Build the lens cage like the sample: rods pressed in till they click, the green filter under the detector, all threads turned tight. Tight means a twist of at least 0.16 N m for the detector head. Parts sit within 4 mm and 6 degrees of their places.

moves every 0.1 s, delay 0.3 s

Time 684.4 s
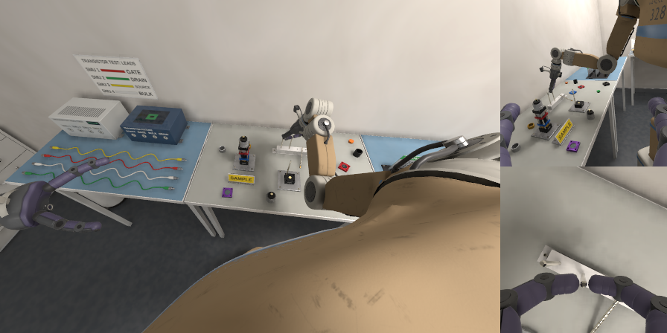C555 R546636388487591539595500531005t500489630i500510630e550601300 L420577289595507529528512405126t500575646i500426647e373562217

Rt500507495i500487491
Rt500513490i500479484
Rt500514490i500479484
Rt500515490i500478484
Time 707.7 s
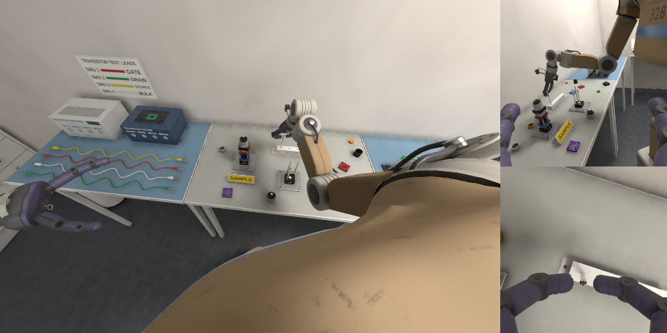C555 R537636389493592540598501517017t500483630i500516630e553600301 L420578289595507529528512405126t500575646i500426647e373562216

Rt500505500i500495500
Rt500503500i500495500
Rt500503500i500495500
Rt500503500i500495500
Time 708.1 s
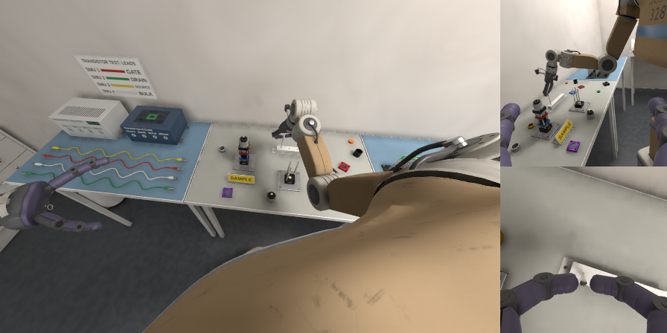C555 R537636389493591540598500517009t500488630i500513631e553600301 L420577289595507529528512405126t500575646i500426647e373562217

Rt500501498i500496498
Rt500507494i500487491
Rt500513490i500480484
Rt500514489i500479483
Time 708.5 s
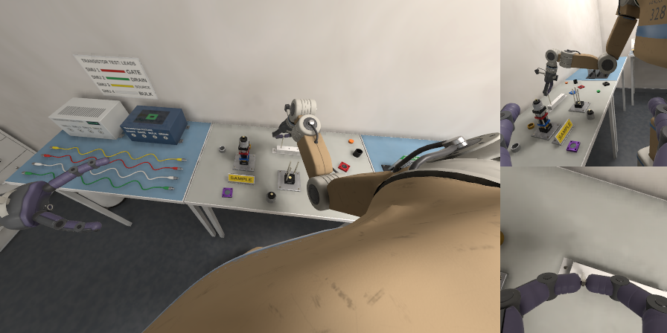C555 R537636389493591540598500517003t500490631i500509631e553600301 L420577289595507529528512405126t500575646i500426647e373562217

Rt500515490i500478483
hold
hold
Ri500477483
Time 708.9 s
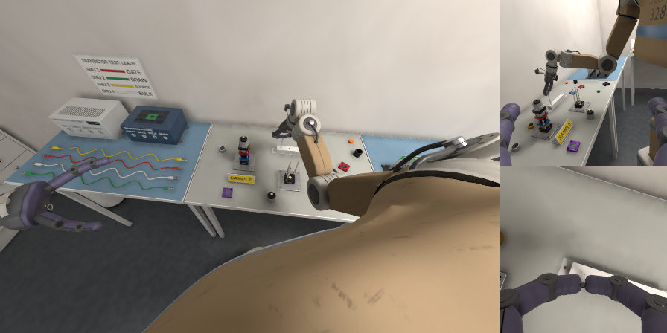C555 R537636389493591540598500517001t500491629i500508630e553600301 L420577289595507529528512405126t500575646i500426647e373562216

R500498500
R500492500
R501484499
R501477498
R502473497500499500500
R506470494
R511471490500499500500
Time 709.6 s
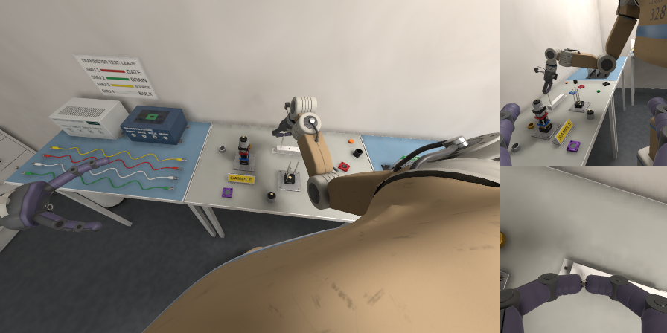C555 R537633389493591540598500517000t500491629i500508630e553600302 L420578289595507529528512405126t500575646i500426647e373562216

R518481484500498500500
R524490478500497500500
R526499472499496500500
R526505468499496500500e496511475
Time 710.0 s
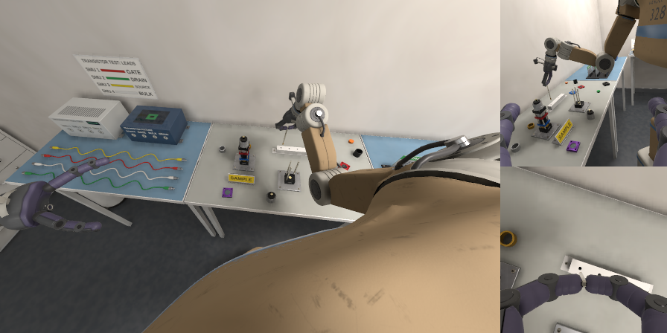C555 R539621387492591540598500518000t500491629i500508630e554599304 L420578289595507529528512405126t500575646i500426647e373562216

R521509462499495500500
R515510456499495499500
R508510451500495499500
R501509451500495500500
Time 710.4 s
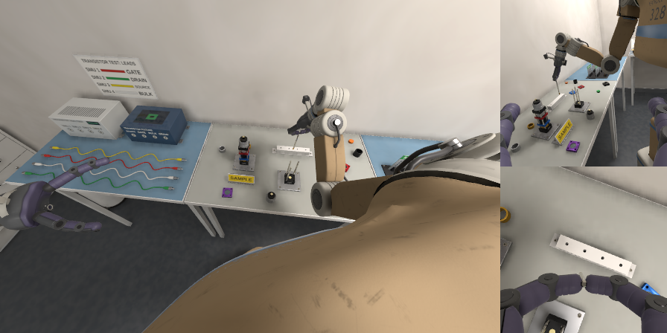C555 R550620375490591540597501524000t500491629i500508630e554603295 L420578289595507529528512405126t500575646i500426647e373562217

R496509453499495500500
R492508459499496499500
R493506470499497500500e500500469
R496503480e506500480
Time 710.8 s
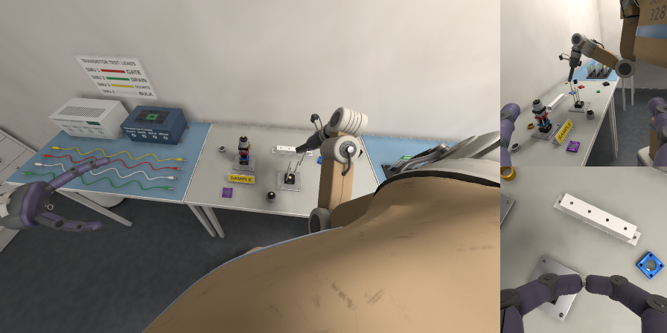C555 R553624356487591540595500531000t500491629i500508630e551608277 L420577289595507529528512405126t500575646i500426647e373562217

R499501490e506500491
R501500497500499500500
hold
hold
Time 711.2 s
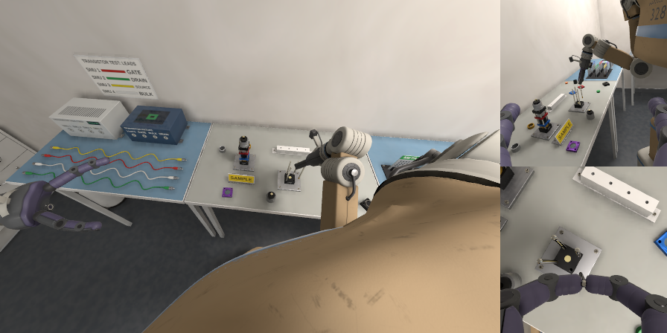C555 R550627342485591538593500536000t500491629i500508630e550608262 L420578289595507529528512405126t500575646i500426647e373562217

R494501500
R489503501501500499500
R490504501501500498500
R493505500
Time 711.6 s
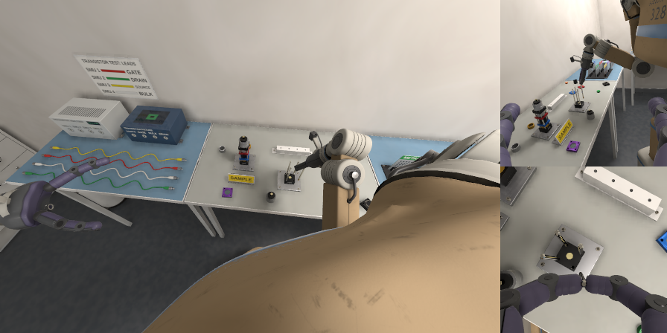C555 R550627341485591538593500536000t500491629i500508630e551608261 L420578289595507529528512405126t500575646i500426647e373562217

R496506500
R499505499501500500500
R501503499
Rt500514491i500476482
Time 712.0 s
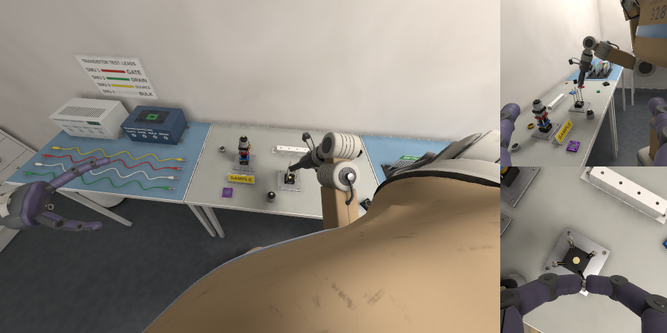C555 R546629342487591539593498536000t500491629i500508630e553608259 L420578289595507529528512405126t500575646i500426647e373562217

R501499500
hold
hold
R501503499
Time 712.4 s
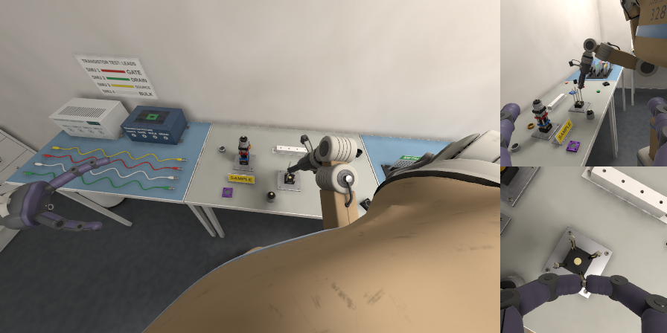C555 R545631342487591540593497536000t500491629i500508630e554608258 L420578289595507529528512405126t500575646i500426647e373562217

R501507499
R501508499
R501507500
R502509499
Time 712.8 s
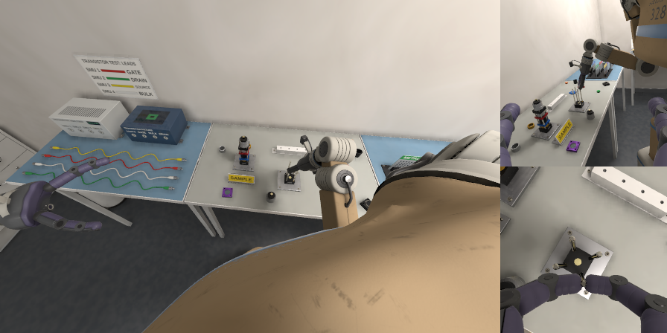C555 R545632342487591540593497536000t500491629i500508630e553608257 L420578289595507529528512405126t500575646i500426647e373562217

R502511499
hold
Rt500514491i500477484
hold
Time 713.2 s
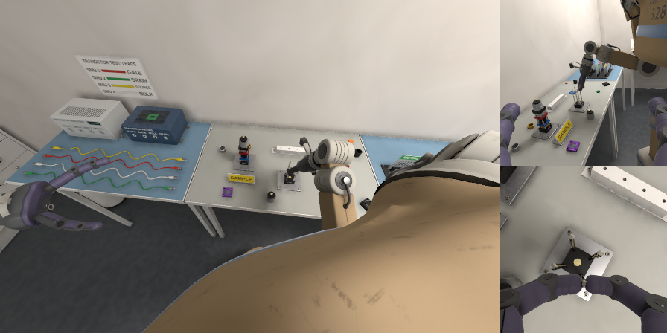C554 R545634343487590541593497536001t500491629i500509630e553607257 L420578289595507529528512405126t500575646i500426647e373562218

hold
R501506499t500511494i500481489
R501503499t500504498i500493497
R501500499t500499500i500500501
R501496499t500497500i500503500
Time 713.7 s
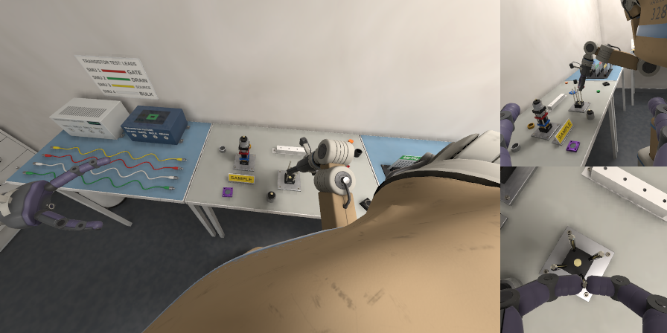C554 R545634343487591540593497536001t500491628i500509629e553607257 L420578290595507529528512405126t500575646i500426647e374562218

R501488499t500494500i500505500
R501481499t500493501i500507500
R501481500i500506501
R501485500i500503501
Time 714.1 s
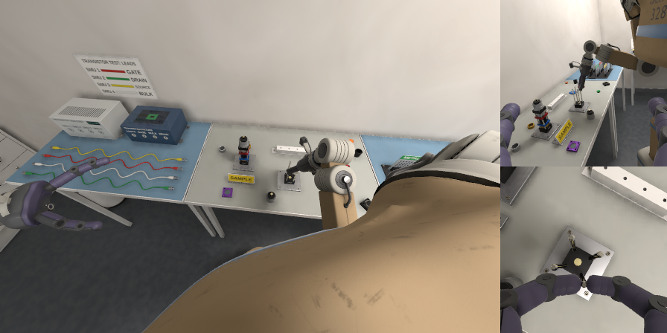C555 R545633342487591539593497536005t500489628i500511630e553607257 L420578289595507529528512405126t500575646i500426647e373562217

R501491500t500499501i500501501
hold
hold
R502500499
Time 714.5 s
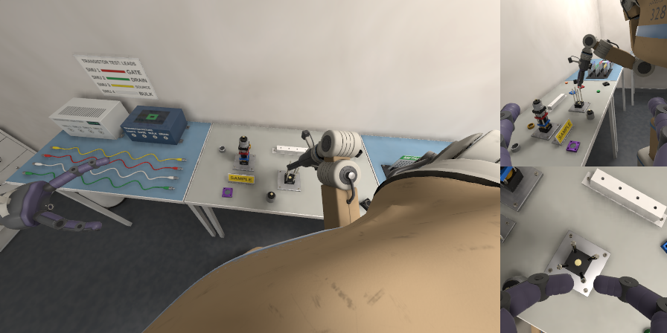C555 R545626342487591540593497536017t500483629i500517630e554608261 L420578289595507529528512405126t500575646i500426647e373562217

hold
Ri500501500
Rt500493506i500507506
Rt500476516i500524516
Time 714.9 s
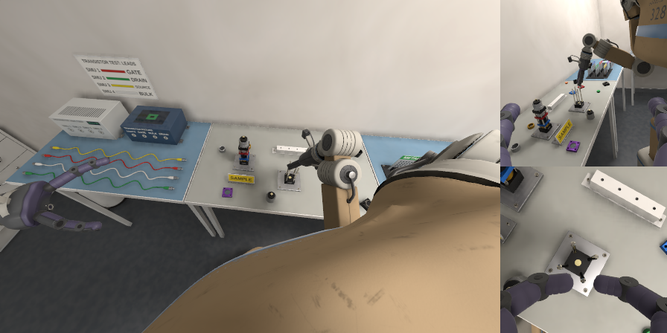C555 R545625342487591540593497536018t500483630i500517631e554608262 L420578289595507529528512405126t500575646i500426647e373562217

Rt500457517i500544517
Rt500454509i500548509
hold
Rt500484497i500516497
Ri500506498
